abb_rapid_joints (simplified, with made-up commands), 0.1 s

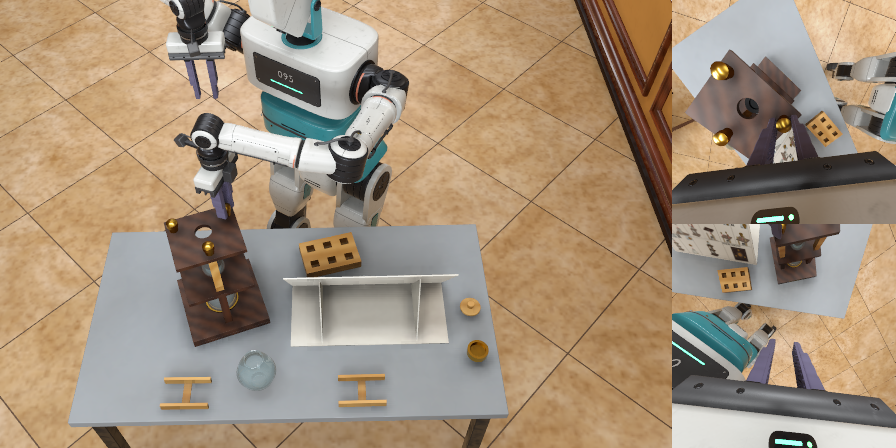R joints 145 39 -99 113 -41 98 40, 290 -140 505, 0 0 -100, 56 -83 0, 32. L joints 102 16 -85 83 -79 99 -8, 474 39 359, 0 0 -100, -97 -24 0, 27. Torso joints 397. Base. Camera 1207 873 1655, -51 -35 -79, -55 84 -2
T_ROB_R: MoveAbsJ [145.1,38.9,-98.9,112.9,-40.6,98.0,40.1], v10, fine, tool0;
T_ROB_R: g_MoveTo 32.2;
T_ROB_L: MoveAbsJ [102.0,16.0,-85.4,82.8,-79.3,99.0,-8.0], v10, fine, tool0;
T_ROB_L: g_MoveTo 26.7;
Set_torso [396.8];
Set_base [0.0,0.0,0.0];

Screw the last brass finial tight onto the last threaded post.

T_ROB_R: MoveAbsJ [145.1,38.9,-99.0,112.8,-40.6,98.0,40.0], v10, fine, tool0;
T_ROB_L: MoveAbsJ [100.6,15.7,-84.2,82.8,-80.7,99.7,-34.3], v60, fine, tool0;
T_ROB_L: g_MoveTo 0.0;
Set_base [0.0,-0.1,0.0];
